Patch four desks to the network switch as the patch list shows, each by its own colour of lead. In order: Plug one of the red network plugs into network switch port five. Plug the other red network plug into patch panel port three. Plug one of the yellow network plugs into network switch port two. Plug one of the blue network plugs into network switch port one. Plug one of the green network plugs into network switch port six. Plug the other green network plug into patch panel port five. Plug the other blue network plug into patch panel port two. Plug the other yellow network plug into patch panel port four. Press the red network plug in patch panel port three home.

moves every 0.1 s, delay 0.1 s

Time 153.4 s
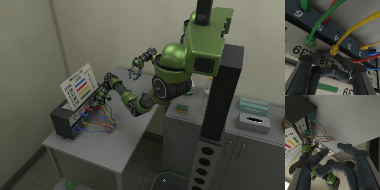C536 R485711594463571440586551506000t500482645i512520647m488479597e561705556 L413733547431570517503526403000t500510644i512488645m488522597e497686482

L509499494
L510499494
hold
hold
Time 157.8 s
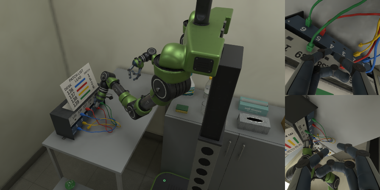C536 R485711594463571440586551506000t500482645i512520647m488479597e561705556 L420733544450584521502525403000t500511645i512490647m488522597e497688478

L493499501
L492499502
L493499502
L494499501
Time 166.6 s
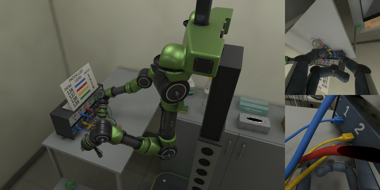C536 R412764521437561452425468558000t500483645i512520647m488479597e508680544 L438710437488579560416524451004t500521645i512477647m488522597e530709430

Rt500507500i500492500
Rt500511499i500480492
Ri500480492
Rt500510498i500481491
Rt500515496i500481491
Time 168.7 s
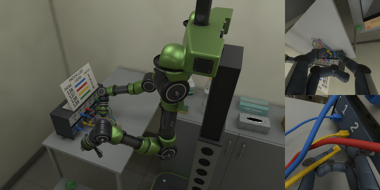C536 R414760526437567460425461553000t500499642i512521647m488479598e515687543 L438710437488579560416524451004t500521645i512477647m488522597e530709430

R515469517510501501500
R515465516509501501500
R516462514508501501500
R515461513507500501500
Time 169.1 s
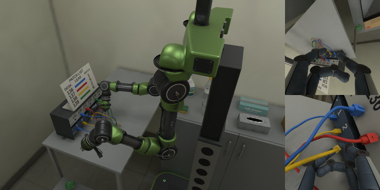C536 R419750532437571468425455548000t500499641i512521647m488479598e525694541 L438710437488579560416524451004t500521645i512477647m488522597e530709430

R516460511508500503500
R516462509511498504500
R515469507518496507500
R514478504524494510500
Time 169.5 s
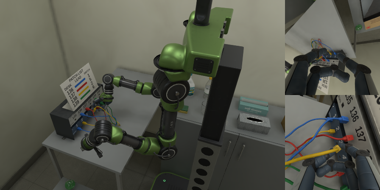C536 R424738536435572476426447542000t500499641i512521648m488479598e531698540 L438710438488579560416524451004t500521645i512477647m488522597e530709430

R513486503528492512500
R512490502529492513500
R510493503530492512500
R509495503530492512500
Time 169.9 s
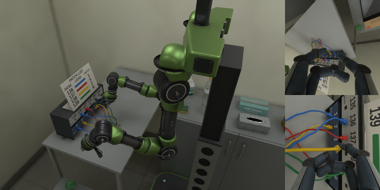C536 R428733537427568492432428516000t500499641i512521648m488479598e539702536 L438710437488579560416524451004t500521645i512477647m488522597e530709430

R507496504530492512500
R506498505530492513500
R504500506530492513500
R502502507531492513500
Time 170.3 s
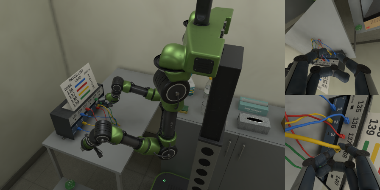C536 R429732539418557507442420483000t500499641i512522648m488479598e548705532 L438710437488579560416524451004t500521645i512477647m488522597e530709430

R500503507531492513500
R499504508530492513500
R498506509530492512500
R496507510530492512500
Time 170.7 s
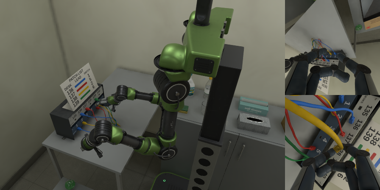C536 R429732542410541516457425450000t500499641i512522648m488479598e556707530 L438710437488579560416524451004t500521645i512477647m488522597e530709430

R495508510529492512500
R495508508526493511500
R498506505518495508500
R500503502510498505500
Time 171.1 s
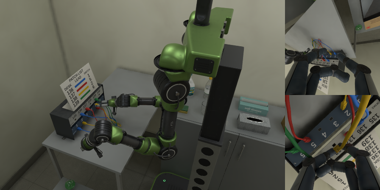C536 R426735545405524518471441424000t500499641i512522648m488479598e560708530 L438710437488579560416524451004t500521645i512477647m488522597e530709430

hold
R501500501
hold
hold
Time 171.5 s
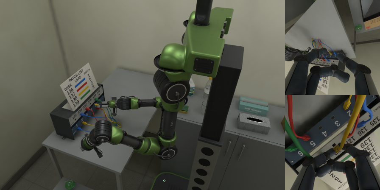C536 R426735546404520519473445421000t500499641i512522648m488479598e561708530 L438710437488579560416524451004t500521645i512477647m488522597e530709430

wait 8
R501500500
hold
hold
hold
hold
R500499501
R497499503499497498500
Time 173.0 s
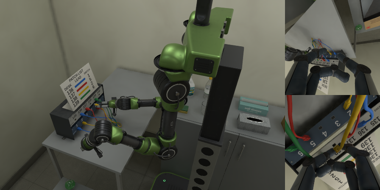C536 R426735546404520519473445421000t500500641i512522648m488479598e561708530 L438710437488579560416524451004t500521645i512477647m488522597e530709430

R493500505498494495500
R490500506497491493500
R489500507496491493500
R492500505
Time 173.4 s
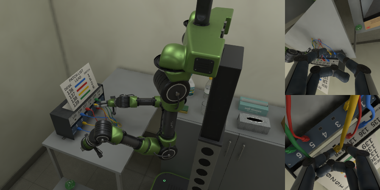C536 R424736547404525513475445421000t500500641i512522648m488479598e559708530 L438710437488579560416524451004t500521645i512477647m488522597e530709430

R496499503
hold
R500498500500499500500
hold
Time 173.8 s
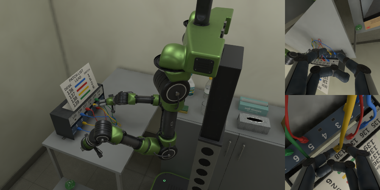C536 R422736548405529508477443421000t500500641i512522648m488479598e558708531 L438710437488579560416524451004t500521645i512477647m488522597e530709430

hold
hold
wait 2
R498500502
R495501503501499500500
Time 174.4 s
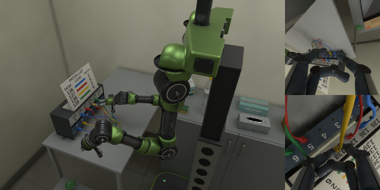C536 R422736548405529507477443421000t500500641i512522648m488479598e558708531 L438710437488579560416524451004t500521645i512477647m488522597e530709430

R493500504
R493500504
R493499504
R493499503
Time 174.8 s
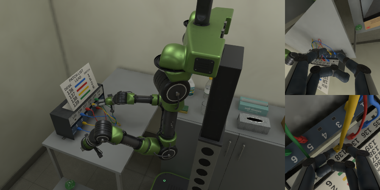C536 R420736549405529507477444420000t500500641i512522648m488479598e556707531 L438710437487579560416524451004t500521645i512477647m488522597e530709430

R494498502
hold
hold
L501500501
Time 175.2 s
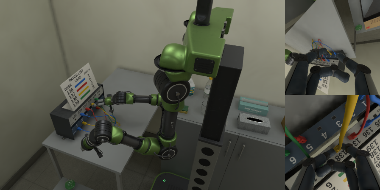C536 R419736549405529507477444421000t500500641i512522648m488479598e554707531 L438710437487579560416524451004t500521645i512477647m488522597e530709430

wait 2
R495498503
R492498504
R489498505
R488498505
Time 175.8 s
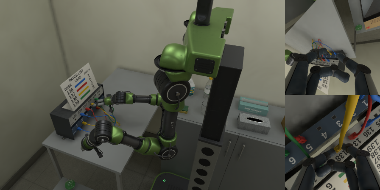C536 R418736549405529507477444421000t500500641i512522648m488479598e553707531 L438710437487579560416524451004t500521645i512477647m488522597e530709430

R487498506
R486497506
hold
hold
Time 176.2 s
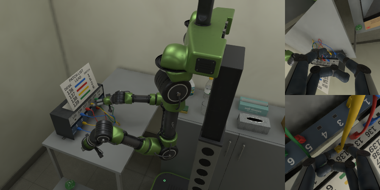C536 R417737550405529507477444421000t500502639i512523648m488479598e551706531 L438710437487579560416524451004t500521645i512477647m488522597e530709430

hold
R489498504
hold
R489499504
R488498504
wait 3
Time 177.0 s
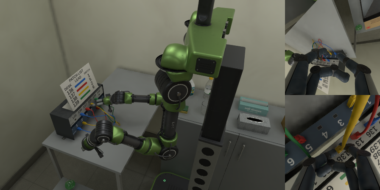C536 R416737551405529507477444420000t500503638i512524648m488479598e551706531 L439710437487579560416524451004t500521645i512477647m488522597e530709430

R488497504
R488495504
hold
R488494504
R490494504
R491493503
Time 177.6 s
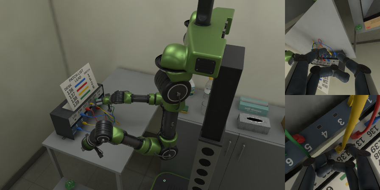C536 R415737551405529507477444420000t500503639i512524648m488479598e550706531 L438710437487579560416524451004t500521645i512477647m488522597e530709430

hold
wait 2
R494495502
R497496501
R500498500
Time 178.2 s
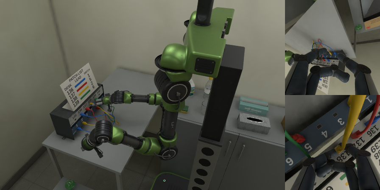C536 R415737551405530507477444421000t500503639i512524648m488479598e550706531 L438710437487579560416524451004t500521645i512477647m488522597e530709430

R502499499
hold
hold
hold
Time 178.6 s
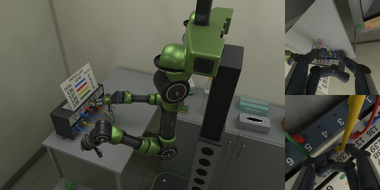C536 R416737551405529507477444421000t500502639i512524648m488479598e551706531 L437710438488579560416524451004t500521645i512477647m488522597e530709430

R502498499
hold
hold
hold
Rt500484506i500510500
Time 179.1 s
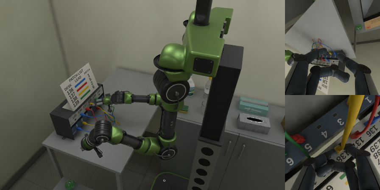C536 R416737551405529508477444421000t500502639i512524648m488479598e552706531 L438710438488579560416524451004t500521645i512477647m488522597e530709430

Rt500473509i500514500
Rt500470510
Rt500479505i500510499
Rt500490502i500500499
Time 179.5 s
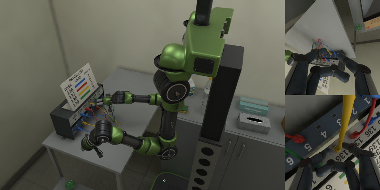C536 R417736550404529507477444420005t500485646i512533648m488479597e552706531 L438710437487579560416524451004t500521645i512477647m488522597e530709430

Rt500499500i500495500
Rt500507498
Rt500513496
Rt500517495i500498500
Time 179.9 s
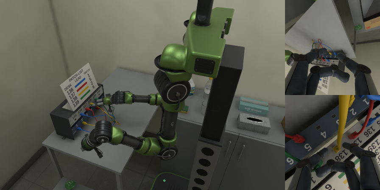C536 R417736550405529507477444420007t500482647i512533648m488479597e552706531 L438710437487579560416524451004t500521645i512477647m488522597e530709430

Rt500516495
Rt500502500
Rt500494502i500500499
Rt500491503
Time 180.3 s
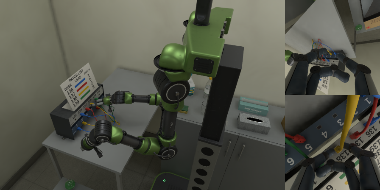C536 R416737550405529507477444420000t500497642i512531648m488479597e552706531 L438710438488579560416524451004t500521645i512477647m488522597e530709430

R500499501
R503498500t500496501
R511494496500500499500
R518488490500501497500
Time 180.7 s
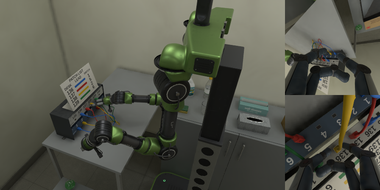C536 R417736550405529507477444420000t500489645i512531647m488479597e552706531 L438710437488579560416524451004t500521645i512477647m488522597e530709430

R522479482500503491500
R519474475499505484500
R510473469499508477500
R499478467499511472500
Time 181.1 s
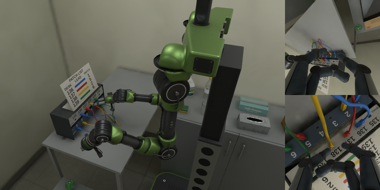C536 R422731545407537510470446421000t500488645i512531647m488479597e555707530 L438710438488579560416524451004t500521645i512477647m488522597e530709430

R487488468500513469500
R480498472501514470500
R481508481501511477500
R487515489501507485500
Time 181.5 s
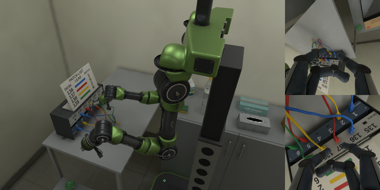C536 R420727535426564521444459428000t500487645i512531647m488478597e535700525 L438710438488579560416524451004t500521645i512477647m488522597e530709430

R494517495500504492500
R498514497
R500509498
hold
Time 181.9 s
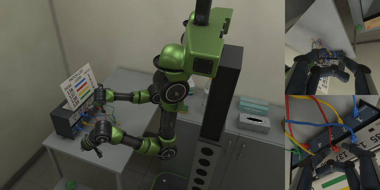C536 R416732532437573526434468432000t500487645i512531647m488478597e524694522 L438710437488579560416524451004t500521645i512477647m488522597e530709430

hold
hold
R501499501
Rt500502500i500497500
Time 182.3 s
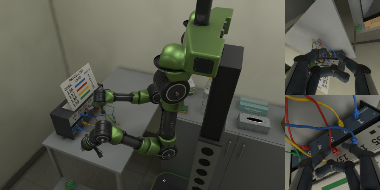C536 R416734532437573526434468432000t500487645i512531647m488478597e524694521 L438710437488579560416524451004t500521645i512477647m488522597e530709430

Ri500489501
Ri500488501
Ri500488501
Ri500486499
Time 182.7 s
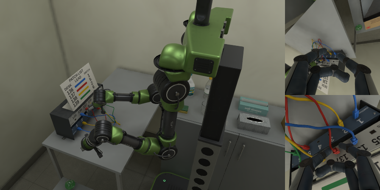C536 R416733532437573526434468432000t500489645i512522648m488478597e524694521 L438710437488579560416524451004t500521645i512477647m488522597e530709430

hold
hold
hold
hold
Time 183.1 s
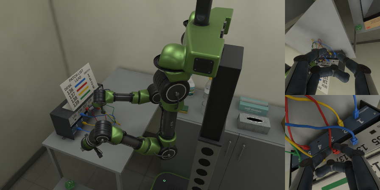C536 R416734532437573526434468432000t500489645i512510647m488478597e524694521 L438710437488579560416524451004t500521645i512477647m488522597e530709430

hold
R498499502
R495498503
R493498504
R493498504
R493499504
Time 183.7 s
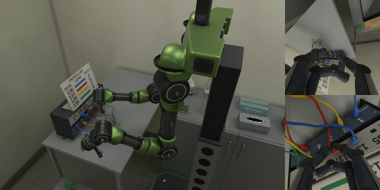C536 R414733533437573526434468432000t500489645i512510647m488478597e523693522 L438710437488579560416524451004t500521645i512477647m488522597e530709430

R493499504
hold
R495499504t500502500i500502501
Rt500504500i500503501
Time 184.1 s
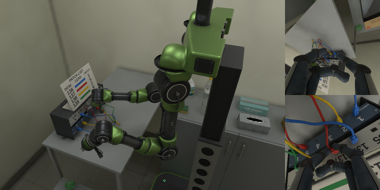C536 R413733533438574526434468432000t500488646i512508646m488478597e521692522 L438710437487579560416524451004t500521645i512477647m488522597e530709430

Rt500505500i500505502
Rt500506499i500506502
R496498503
hold
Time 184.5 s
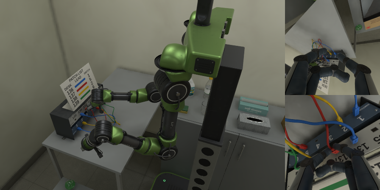C536 R413734533438574526434468432000t500489646i512510647m488478597e521692522 L438710437487579560416524451004t500521645i512477647m488522597e530709430

hold
R499498502
R501498501
R502498501
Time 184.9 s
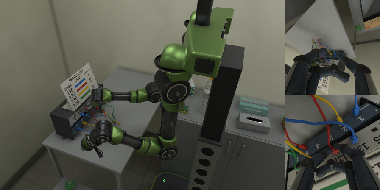C536 R413733533438574526434468432000t500490646i512511647m488478597e521692522 L438710437487579560416524451004t500521645i512477647m488522597e530709430

Rt500498500i500497500
Rt500497499i500495499
Rt500495499i500493499
Rt500496498i500493498
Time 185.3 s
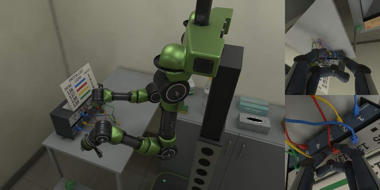C536 R413733533437574526434468432000t500489646i512511647m488478597e522692522 L438710438488579560416524451004t500521645i512477647m488522597e530709430

Rt500499499
Rt500492500i500510499
Rt500493501i500509499
Ri500509498
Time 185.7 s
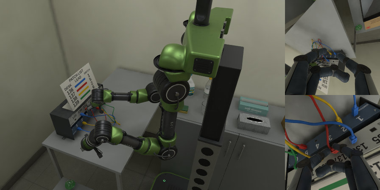C536 R413733533437573526434468432000t500485644i512509647m488478597e522692522 L438710437488579560416524451004t500521645i512477647m488522597e530709430

Ri500510499
Ri500509501
Ri500506502
hold
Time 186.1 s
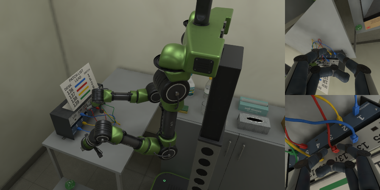C536 R413733533437573526434468432003t500479645i512521645m488478597e522692522 L438710438488579560416524451004t500521645i512477647m488522597e530709430

hold
Ri500499500
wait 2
R510488498
R519477497500499500500
R534468500500496499500
